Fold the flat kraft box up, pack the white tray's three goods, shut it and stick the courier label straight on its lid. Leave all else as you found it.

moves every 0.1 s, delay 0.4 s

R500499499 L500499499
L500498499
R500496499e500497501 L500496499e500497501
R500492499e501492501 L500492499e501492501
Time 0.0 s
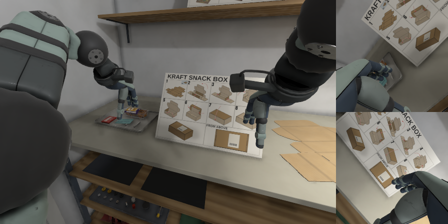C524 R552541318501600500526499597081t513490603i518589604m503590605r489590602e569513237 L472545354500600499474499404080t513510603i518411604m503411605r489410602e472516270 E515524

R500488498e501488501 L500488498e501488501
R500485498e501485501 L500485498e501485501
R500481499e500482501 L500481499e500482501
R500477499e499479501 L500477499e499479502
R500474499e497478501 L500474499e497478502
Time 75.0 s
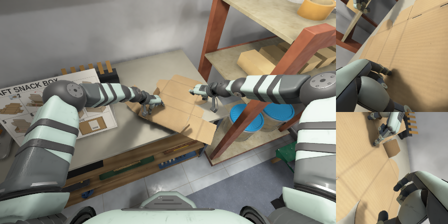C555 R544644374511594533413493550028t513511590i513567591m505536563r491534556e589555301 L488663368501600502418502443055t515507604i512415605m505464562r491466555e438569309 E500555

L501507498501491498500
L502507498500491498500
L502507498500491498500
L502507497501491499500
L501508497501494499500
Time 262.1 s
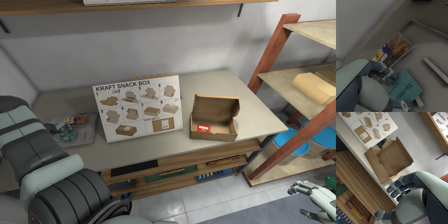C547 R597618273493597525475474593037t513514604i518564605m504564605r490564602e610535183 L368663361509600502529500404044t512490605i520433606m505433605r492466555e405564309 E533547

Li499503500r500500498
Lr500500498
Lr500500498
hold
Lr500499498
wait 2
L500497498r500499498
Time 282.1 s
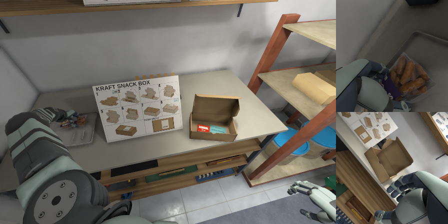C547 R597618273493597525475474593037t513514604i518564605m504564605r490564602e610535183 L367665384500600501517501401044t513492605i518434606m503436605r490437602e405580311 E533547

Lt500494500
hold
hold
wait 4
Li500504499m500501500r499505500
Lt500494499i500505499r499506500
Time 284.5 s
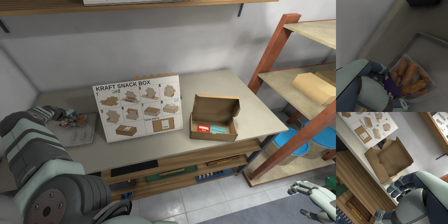C547 R597618273493597525475474593037t513514604i518564605m504564605r490564602e611535183 L367663383500600500517500401035t513487604i518438605m503440605r489442602e405578308 E533547

L500479498t500495500i500503500m500502500
L500484498i500504500
Lm500502500r500503500
L500498498r500503500
Lm500502500r500504500
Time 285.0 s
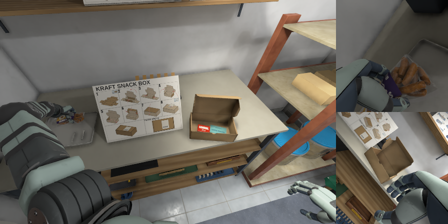C547 R597618273493597525475474593037t513514604i518564605m504564605r490564602e610535183 L368655384500600500517500401031t513485605i517440605m503442605r489445602e405571310 E533547

hold
hold
hold
Lt499497500
L502498498
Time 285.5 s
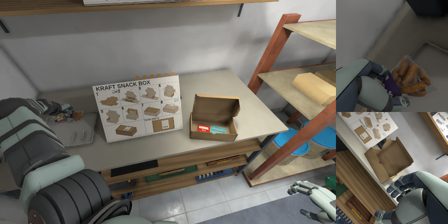C547 R597618273493597525475474593037t513514604i518564605m504564605r490564602e611535183 L368653383500600499517500401028t514484605i517442606m504444605r489447602e406568311 E533547

L503498498m500501500
Li500502500r500502500
L501499498
Li500503500m500501500r501503500
Lt500496499
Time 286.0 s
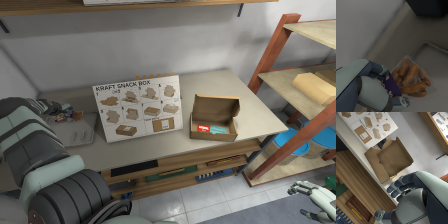C547 R597618273493597525475474593037t513514604i518564605m504564605r490564602e611535183 L368653383500600500517500401028t513484605i517442606m504445605r489448603e406567311 E533547

hold
Lm500501499r500502499
Lm500501500
hold
hold
hold
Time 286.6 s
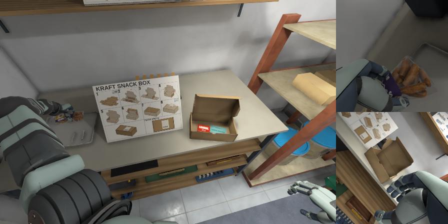C547 R597618273493597525475474593037t513514604i518564605m504564605r490564602e610535183 L368653383500600500517500401026t513484605i517444606m504446605r490450603e407567311 E533547

hold
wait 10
L500482499
L501465497
L504457491500499500500
L507461481498499500500e517458502
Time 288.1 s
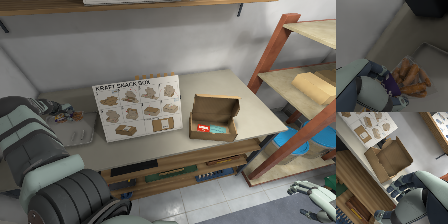C547 R597618273493597525475474593037t513514604i518564605m504564605r490564602e610535183 L368653383500600500517500401026t513483604i517444606m504446606r489450602e407567311 E533547

L513471468496499499500e523459504
L518481456494498499500e527460504
L522488452494498498500e526464501
L526490453494499498500e525468499
L533492457493501498500e527470498
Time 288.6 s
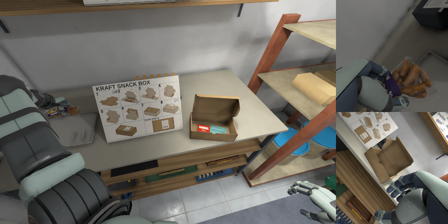C547 R597618273493597525475474593037t513514604i518564605m504564605r490564602e611535183 L371636378500600498518498402026t513483604i517444606m504446606r489450602e411552312 E533547

L540492462492502499500
L546493470492503499500
L550494477492504499500
L553495484492505498500
L555495487493505498500
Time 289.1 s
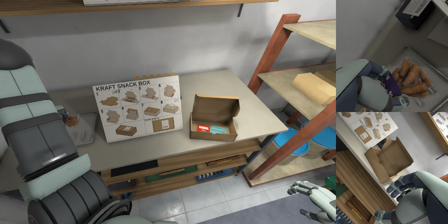C547 R597618273493597525474474593037t513514604i518564605m504564605r490564602e611535183 L383631357502599488519488403026t513483604i517444606m504446606r489450602e425533312 E533547

L554496489493505499500
L554496491494505499500
L554496494495505499500
L554496497495505499500
L555496499496505499500
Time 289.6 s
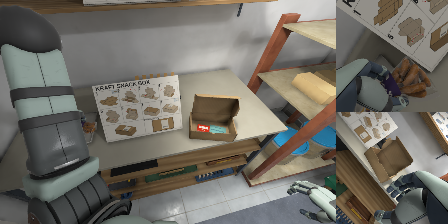C547 R597618273493597525475474593037t513514604i518564605m504564605r490564602e610535183 L412628345503596474512474404026t513483604i517444606m504446606r489450602e445522312 E533547

L555497501497505500500
L554498503499505500500
L554499504500504499500e534499487
L554500504502504499500e532500485
L553501505503504499500e534502485
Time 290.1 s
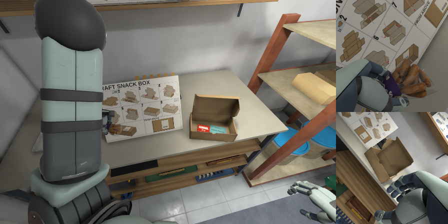C547 R597618273493597525475474593037t513514604i518564605m504564605r490564602e610535183 L441626343501594465503465406026t513483604i517444606m504446606r489450602e467517309 E533547

L553502505505503500500e536506485
L551503505506503499500e534507484
L532502502504502499500e521505490
hold
hold
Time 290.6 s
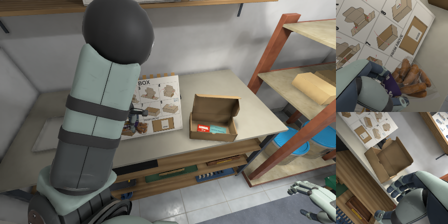C547 R596618273493597525475474593037t513514604i518564605m504564605r490564602e610535183 L470626345498595467496467406026t513483604i517444606m504446606r489450602e487517302 E533547

hold
hold
hold
L499500501
L498500501
